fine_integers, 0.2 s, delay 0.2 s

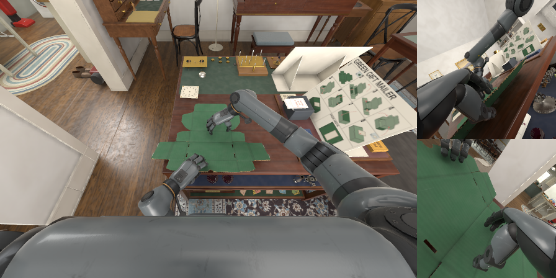R 562 -57 844, 0 1 -100, -11 99 1, 72, tips 17 2 123, 28 91 125, 6 91 125, -17 92 121. L 336 31 892, 49 -38 -78, -61 49 -63, 31, tips 17 -23 124, 26 -71 125, 6 -71 125, -15 -71 121. Base. Head 0 58. Camera 118 0 1468, 53 0 -85, 0 -100 0
56232,-5664,84442,1677,-31345,-82,7218,1701,245,12313,2760,9086,12451,560,9139,12495,-1659,9154,12103,33592,3125,89238,-11823,24455,-8559,3095,1697,-2341,12387,2569,-7082,12494,560,-7091,12480,-1474,-7112,12108,0,0,0,9,10106

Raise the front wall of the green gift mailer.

55937,-5647,84706,1569,-31324,-75,7190,1694,330,12325,2753,9116,12448,560,9057,12482,-1708,9191,12106,33398,3208,88501,-11901,24350,-8620,3076,1697,-2347,12390,2536,-7017,12426,560,-7049,12476,-1511,-7119,12112,-9,3,-3,21,10104
